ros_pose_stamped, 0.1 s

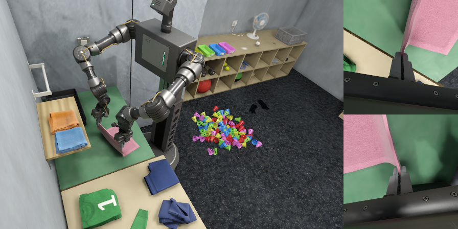R 487 -142 886, 27 -1 -96, 96 -5 27, 3. L 499 122 893, 14 -1 -99, -99 6 -14, 2. Base. Camera 1062 803 2058, -61 -39 -69, -64 75 15
right_pose: {position: {x: 0.4873, y: -0.1421, z: 0.8859}, orientation: {x: 0.720, y: 0.681, z: 0.094, w: 0.097}}
right_gripper: {position: 0.0027}
left_pose: {position: {x: 0.4994, y: 0.1222, z: 0.8927}, orientation: {x: -0.685, y: 0.725, z: -0.053, w: 0.048}}
left_gripper: {position: 0.0025}
base: {forward: 0.0000, left: 0.0000, turn_left: 0.000}

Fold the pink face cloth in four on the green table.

right_pose: {position: {x: 0.4613, y: -0.1410, z: 0.8877}, orientation: {x: 0.719, y: 0.680, z: 0.101, w: 0.104}}
right_gripper: {position: 0.0003}
left_pose: {position: {x: 0.4729, y: 0.1233, z: 0.8945}, orientation: {x: -0.683, y: 0.724, z: -0.072, w: 0.070}}
left_gripper: {position: 0.0004}
